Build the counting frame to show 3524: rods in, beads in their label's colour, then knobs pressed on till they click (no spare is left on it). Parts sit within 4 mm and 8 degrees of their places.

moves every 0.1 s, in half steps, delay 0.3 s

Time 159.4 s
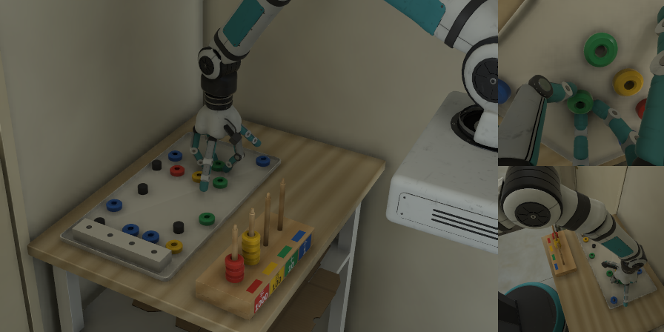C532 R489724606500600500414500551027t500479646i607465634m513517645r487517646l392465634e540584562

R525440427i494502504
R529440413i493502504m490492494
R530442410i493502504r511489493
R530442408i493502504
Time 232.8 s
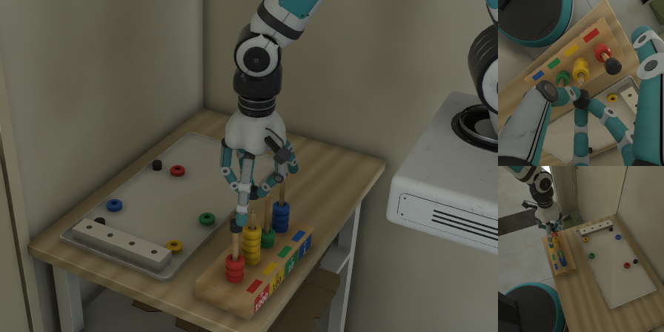C532 R508678515500600500413500549015t500485646i589471645m510513646r491513646l410471645e567534510

R502510500
R504508501
R502508500
R502508500
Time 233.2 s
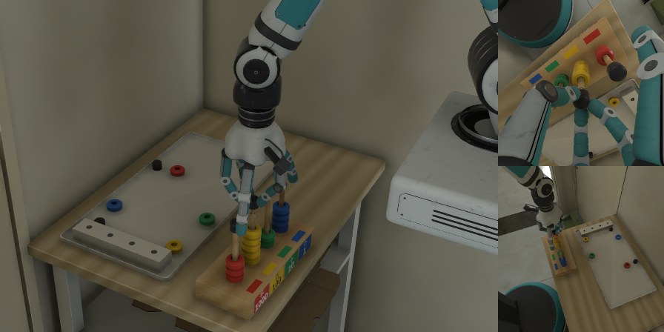C532 R508683515500600500413500549015t500485646i589471645m510513646r491513646l410471645e563536510

hold
hold
hold
R504504503t500524483i502499499m487482486r514482485l498499499
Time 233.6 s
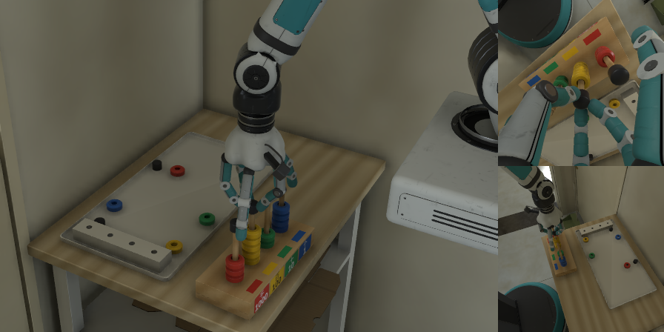C532 R508685515500600500413500549015t500485646i589471645m510513646r491513646l410471645e562537510

R504512503t500534471m481474476r520474475
R506518501t500535469i501500500m480473474r521473473l499500500
R506524499i499500500l501501501
R508530499r519472473l502501501
R508534501i499500501r519471474
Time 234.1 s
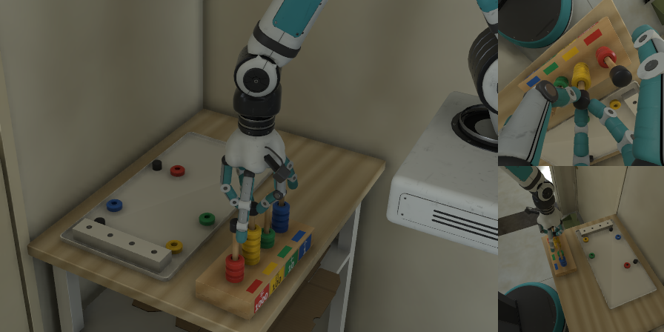C532 R508686515500600500413500549014t500486645i591470644m510513645r492513646l409470644e561537511

hold
hold
R508534501
hold
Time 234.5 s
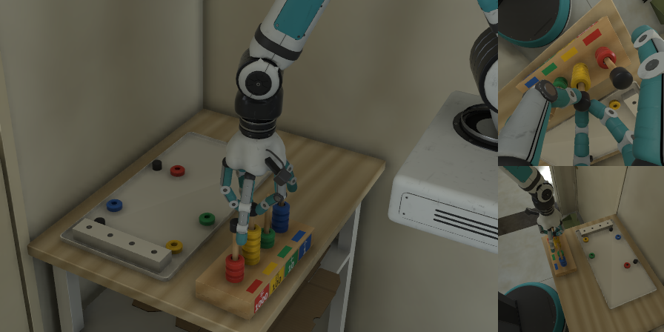C532 R508687515499600500413499549014t500487644i590471644m509514645r492513645l410471645e560537511

R508530501t500531475m482474478r518473477
R504514501t500529478m483476481r517475480
R502498500t500527481m484478483r516476482
R502486502t500526482m485479484r515478483
R502478502t500525482m486480484r515479483
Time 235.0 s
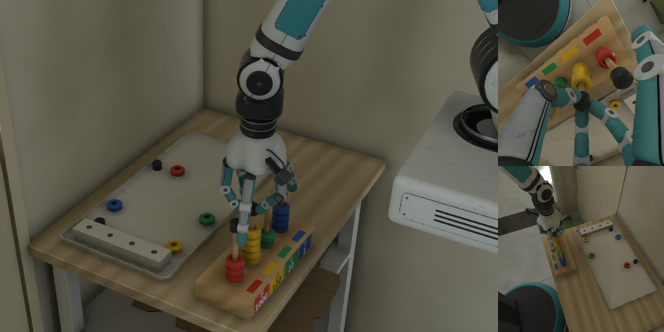C532 R508687515499600500413499549014t500487644i590471645m509513645r492513645l411471645e561537511

R504474501t500525482m486481485r514480484
R504478501t500524483m487481486
R502486500r514480485
Rm487482486
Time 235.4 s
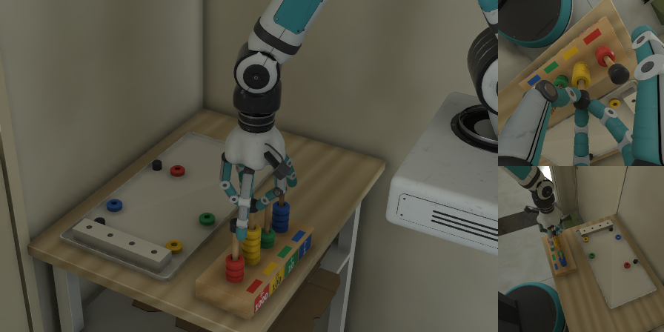C532 R508683515500600500413500549014t500486645i590471645m509513645r491513646l411471645e564536510

hold
Rt500523484m487482487r513481486
R504500501t500522486m488483488r512482487
R504510501t500520487m489485489r511484488
R502522500t500518489m490486491r510485490
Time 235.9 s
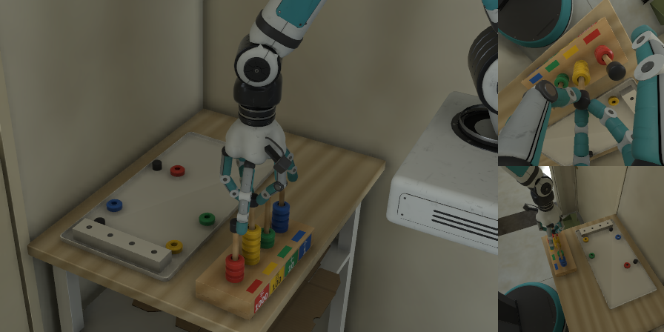C532 R508682515500600500413500549015t500486645i590471645m509513645r491513646l411471645e565535510

R502522502t500517489m491487491r510486490
R502516502t500517490m492488492r509487491
Rt500516490
Rm492488493r509488492
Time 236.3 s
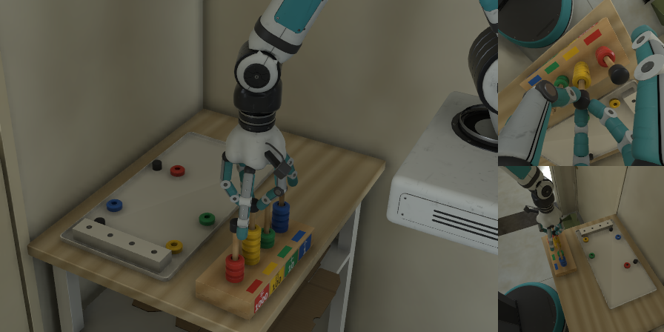C532 R508685515500600500413500549015t500485645i590471645m510513646r491513646l411471645e562537510

R502500500t500515491m492489493
hold
Rt500512494m494492495r506491495
Rt500504498m498497498r502497498
R504502501t500500499m501500500r500500499
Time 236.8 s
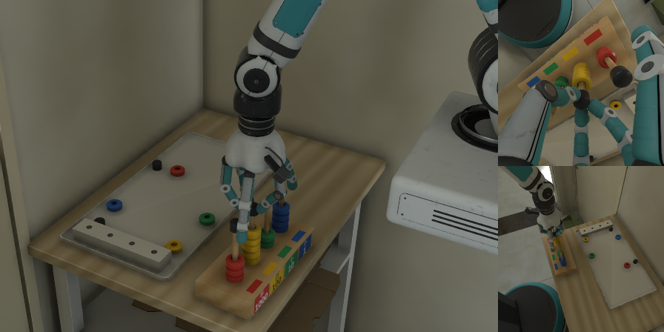C532 R508686515500600500413500549016t500485646i590471645m510514646r491513646l411471645e561537511

Rt500500499r500501500
Rt500499500m500501500r500501500
Rt500499500m500501500r499501500
R502496500t500497500m502503500r498502500
R502476502500502502500t500492500i508498496m504506500r495506500l492497496
R497456504t500489500i513496492m506508500r493508500l487496492
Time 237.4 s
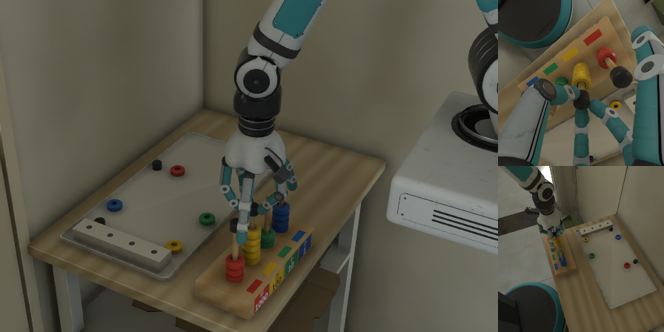C532 R508687515500600500413500549020t500483646i590471645m511515646r490515646l411471645e561537511

R484452510500502500500t500491501i513496492l487496492
R465462519500504500500i512496492l487496491
R439486531500504500500i511496491l490497493
R419508540500506500500l492497493
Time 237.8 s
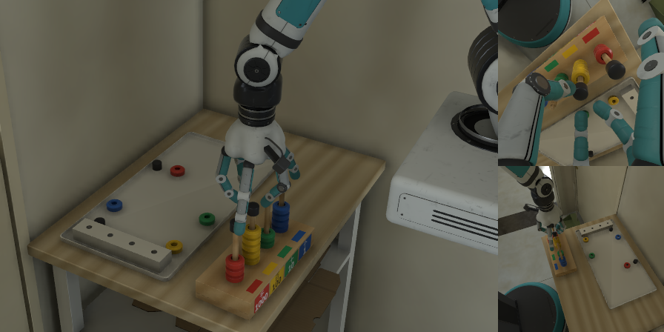C532 R506680516499600500414499550038t500473646i601467639m516522646r484522646l400468639e566534510

R410524545500506500500l495498496
R408532545500506500500l497499497
R410536543500506500500
R413540541500508502500
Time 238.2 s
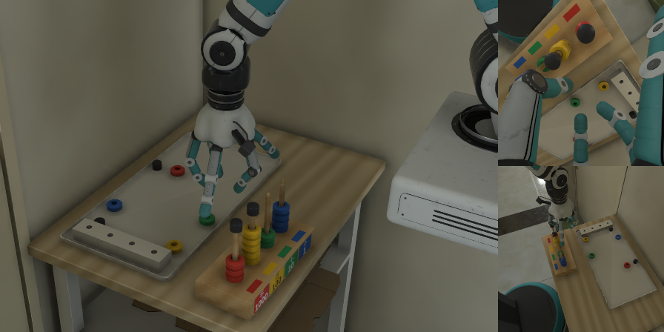C532 R492679523500600500415500553042t500471647i608465633m517524646r483523646l390464631e560538513

R415544542500508502500
R417546542502506502500
R417546542502506502500
R417548542500506502500
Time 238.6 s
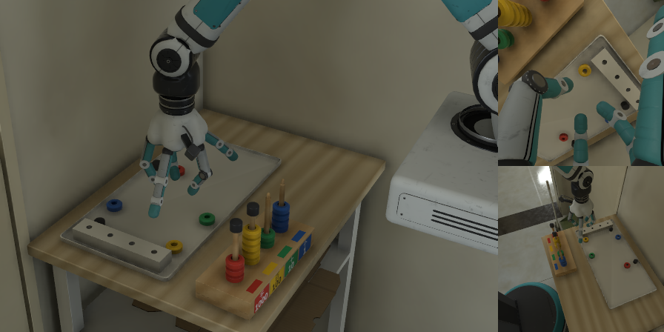C532 R470689533500600499419501558042t500471647i608465633m517524646r483523646l388464629e540554519

R417552542500506502500
R419554540502506502500
R424552537502508502500
R430550534500508502500
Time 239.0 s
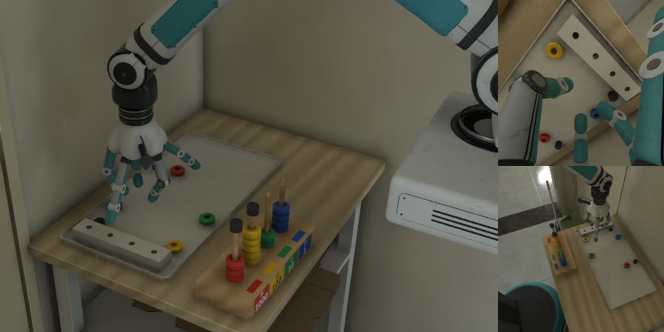C532 R451700542500600499421501562042t500471647i608465633m517524646r483523646l388464629e527572525

R445544526
R465536519502502502500
R484518510502502502500
hold
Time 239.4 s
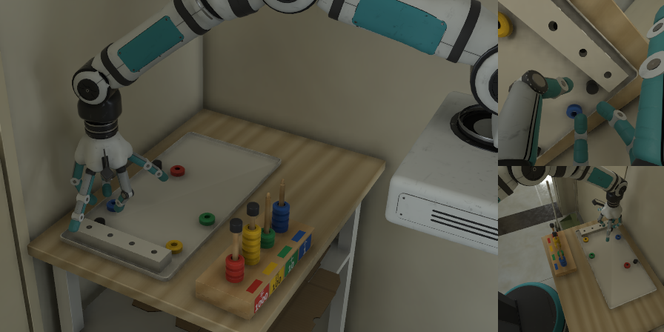C532 R437711549501600499424501565042t500471647i608465633m517524646r483523646l388464629e520589528

hold
hold
R502518500t500502500i504499496m500499500r501499500
R502538500t500505500m498496500r503497500
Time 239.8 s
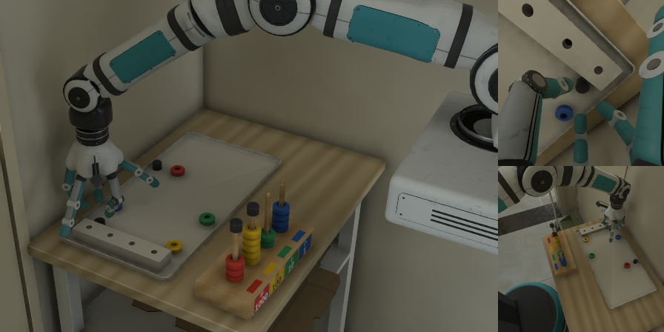C532 R434714550500600500425500566042t500471647i608465633m517524646r483523646l388464629e518598529

R502540500t500508500m495494500r505494500
R502524500t500510500i504499496m494492500r506492500
R504510501t500505500m493491500r506491500
Rt500505500m497496500r503496500
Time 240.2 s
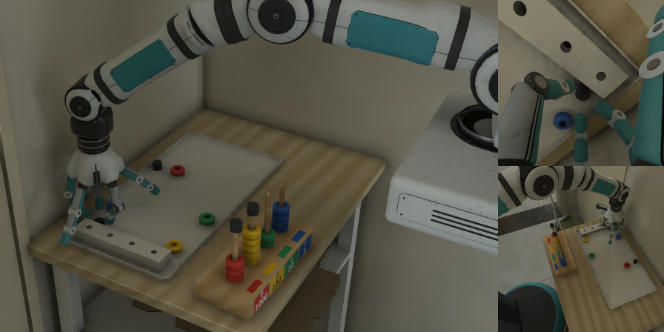C532 R433720550500600500425500566037t500474647i609465633m516522646r484522646l388464629e518602529

R502498500t500504500m497496500r503496500
Rt500507497i503499497m497496498r503497498l501500501
Rt500510494i499500500m495492494r505493495l505502505
R504496501t500510494i496501503m494491494l506502505
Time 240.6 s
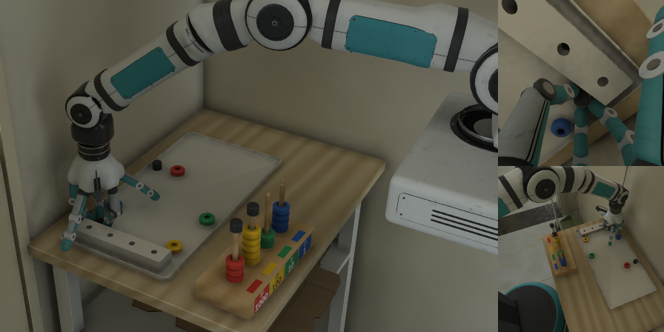C532 R434722550500600500425500566019t500482647i609465633m510515647r490514647l388464629e517604529

R514480498t500511494i495501504m494490494r505493496l506502505
R527462494500498500500i497501502r504494497l506502505
R549448487500496500500i499501501l506502505
R570444480500494500500i499501501m494490494r505494496l506502504
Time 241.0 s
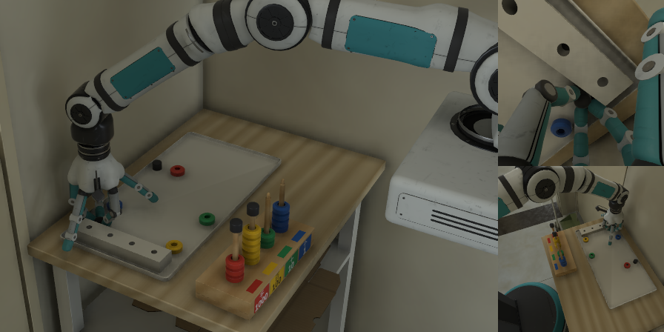C532 R434721550500600500425500566015t500484646i602467638m510514646r492512645l393466634e518602529

R582442478500494500500l506502504
R587444477498494500500t500512493m493488493r506493495l506502504
R588446477498494500500t500514492m492487492r506492494l507502504
R590448477500494498500t500515492m491486492r507491494l505501503
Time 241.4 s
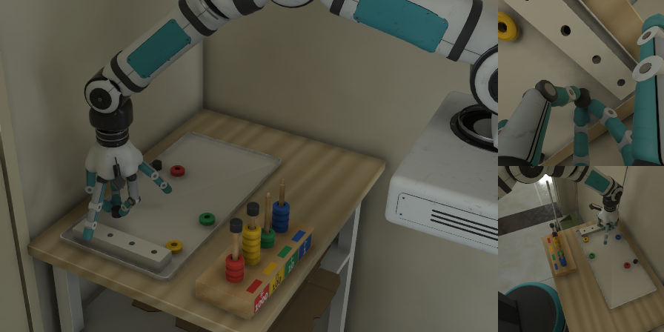C532 R445711547499600500423499564015t500484646i600468640m510514646r492512646l400468639e521586528

R590450477500494498500m491486491
R591450476500494498500l503501501
R591450476498494498500t500515491r507492494l502501501
R591450476498492498500
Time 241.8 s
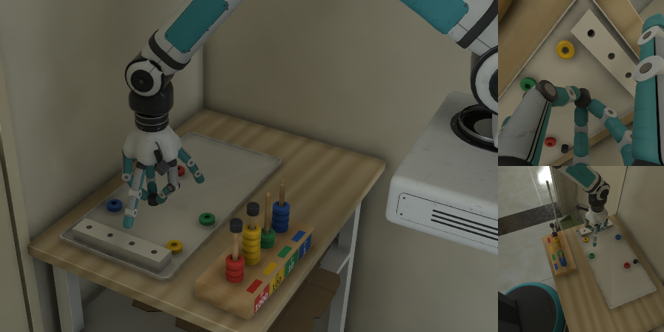C532 R466699541499600500420499560015t500485646i600468640m509514647r492511645l406469643e534561524

R590452477500494500500l502501501
R593454476500494500500
R593454476500494498500t500513493i499500500m493488492r506494496
R591456476500494498500t500511494m494489493r505495497l502501501
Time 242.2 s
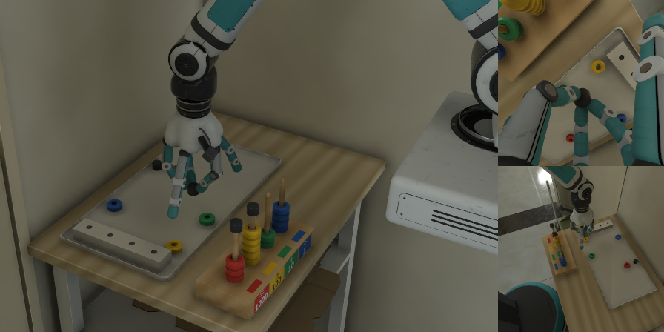C532 R483690536499600500417499556015t500485646i600468640m510514647r492512645l408470644e545550521

R588460477498494498500t500513493m493487492r506494496l501500500
R582466478498494498500t500514491i496501502m492486491r506492494
R563484485t500515491i495502503m491486491r507492494
R540500490500498500500i495502503
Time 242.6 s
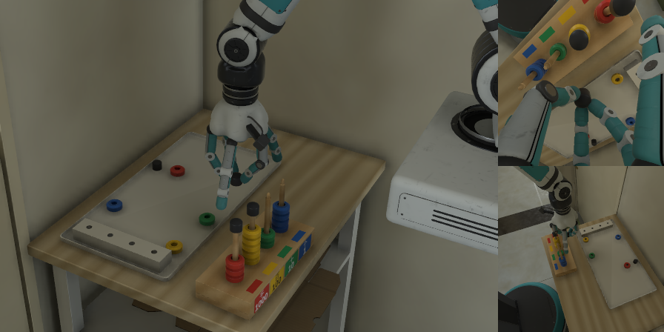C532 R503680531499600500415499552015t500485646i598468641m510514647r492512646l411471645e561537517

R519504497t500513493i496501502m492487492r505494496
Rt500510494m493489493r504496497
Ri497501501
R502498500i497501501
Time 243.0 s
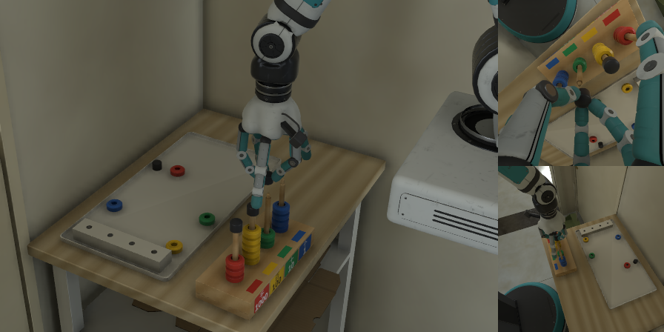C532 R515678527499600500413499550015t500485646i593470643m510514647r493512645l411471645e573532514

R504502501
R504514503
R505528505
R503526505
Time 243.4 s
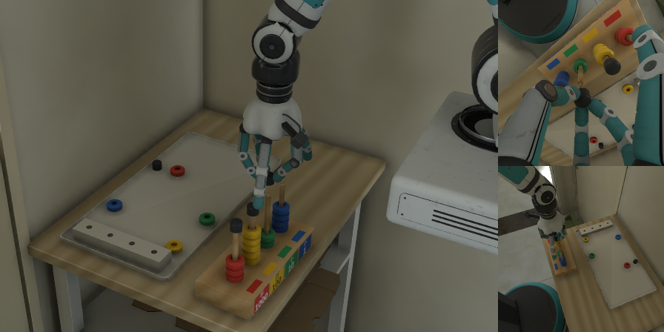C532 R515678527500600500413500550015t500484646i589471645m510514646r492512645l411471645e572532514

R504516503
R502510502
R504508501
R502508500
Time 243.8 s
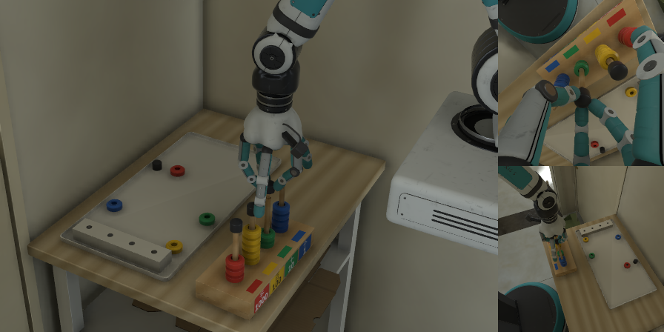C532 R515683528500600500413500550015t500484646i589471645m510514646r492512645l411471645e569534515

R502506500
R502504502
hold
hold
